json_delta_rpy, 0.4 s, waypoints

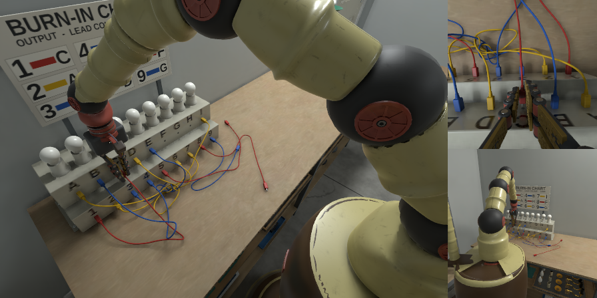R 753 -3 124, 0 1 -100, 29 96 0, 12. Base. Camera 279 290 688, 28 -66 -70, -91 -41 2

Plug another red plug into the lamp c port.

{"arm": {"position": {"x": 9.9, "y": -3.2, "z": 1.5}, "rotation": {"roll": 0.0, "pitch": 0.0, "yaw": -0.5}, "grip": 0.00}, "base": {"forward": 0.4, "left": -0.2, "turn_left": 0.0}}
